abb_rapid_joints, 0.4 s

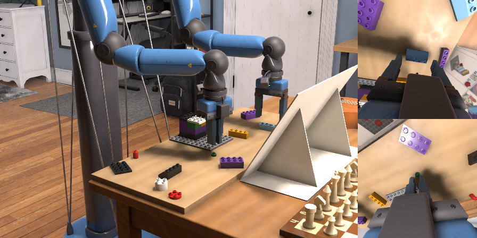R joints -19 8 83 0 -92 34, 458 -86 70, 0 0 -100, -26 -96 0, 12. L joints 0 8 83 0 -92 92, 478 214 70, 0 0 -100, 100 4 0, 75. Torso joints 756. Base. Camera 1198 -1174 561, -59 74 -31, 78 62 -1
T_ROB_R: MoveAbsJ [-18.6,8.4,82.9,0.1,-91.6,33.8], vmax, fine, tool0;
T_ROB_R: g_MoveTo 12.5;
T_ROB_L: MoveAbsJ [-0.1,8.1,83.3,0.2,-91.6,92.2], vmax, fine, tool0;
T_ROB_L: g_MoveTo 75.1;
Set_torso [756.5];
Set_base [0.0,0.0,0.0];

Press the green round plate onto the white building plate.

T_ROB_R: MoveAbsJ [-18.6,8.6,79.6,0.2,-88.7,21.8], vmax, fine, tool0;
